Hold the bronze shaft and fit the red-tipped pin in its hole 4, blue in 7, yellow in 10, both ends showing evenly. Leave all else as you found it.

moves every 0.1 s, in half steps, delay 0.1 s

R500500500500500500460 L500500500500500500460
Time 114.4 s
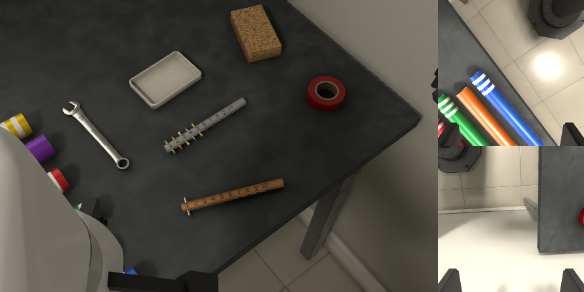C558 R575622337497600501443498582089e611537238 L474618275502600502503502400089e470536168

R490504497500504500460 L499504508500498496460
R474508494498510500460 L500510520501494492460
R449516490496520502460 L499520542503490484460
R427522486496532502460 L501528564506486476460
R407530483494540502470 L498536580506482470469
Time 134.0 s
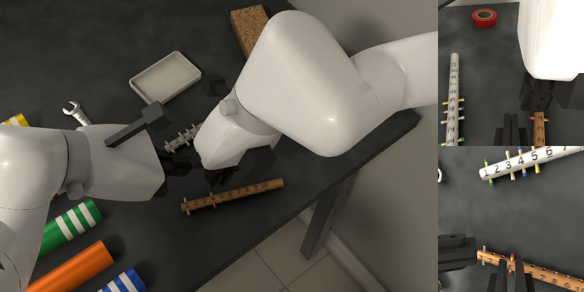C558 R497659338473596496587526542008e590556283 L485658341575558531543492410000e464574230

R475500564514478473500 L464500574493468483500e490550523
R475502564514480475500 L471500564495474486500
R478506556514482477500 L481510543497480490500
R481514545511486481500 L488514525498488496500
R486520527507490488500 L495514510
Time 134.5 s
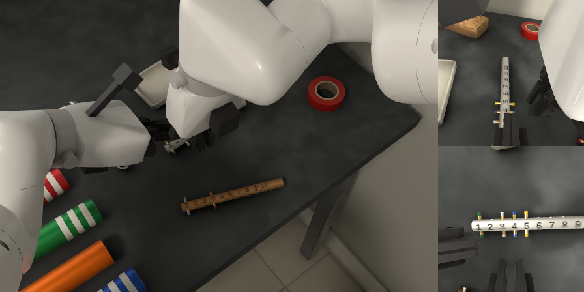C558 R492661352494600504582503558008e577570288 L479659354574552543558483421000e462584235

R493524516504496494500
R500516506 L500502502
R496508498
hold
R500500500
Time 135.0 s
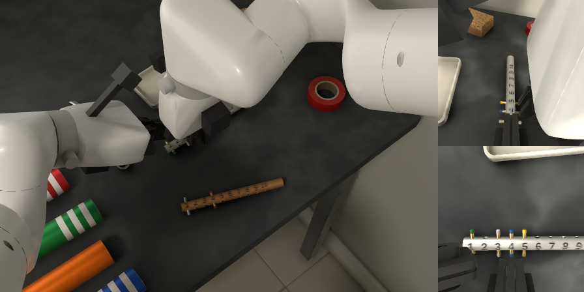C558 R491664354496600506581500559008e575574289 L479660355573552543559483421000e462585235

hold
L500502500
R502504500 L500506500
R502510500 L500514500
R502518500 L500520500
R500520500 L500522500
R500518500 L500518500
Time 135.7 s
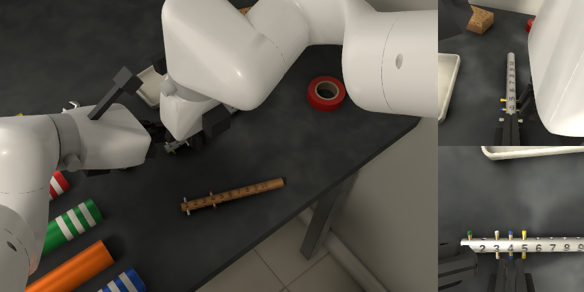C558 R491666354496600506581500559008e575575289 L479663355573552543559483421000e461587236

R498514500 L500514500
L500506500
hold
hold
R500500500500500500492
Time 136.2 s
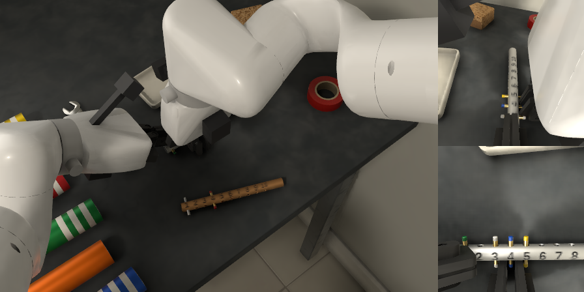C558 R491669354496600506581500559008e574576289 L479665355573552543559483421000e461588236

hold
hold
hold
hold
hold
R504500496
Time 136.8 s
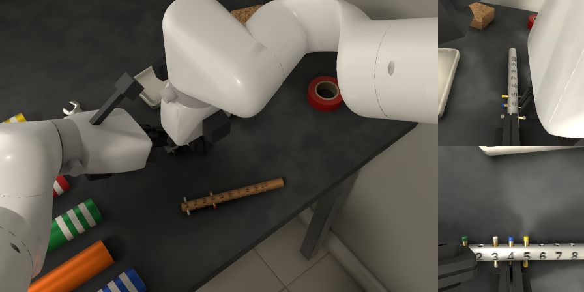C558 R491669354496600506581500559003e574575289 L479665355573552543559483421000e461588236

R507500492
R511500487
R511500485 L500504500
R513500485
R511500485
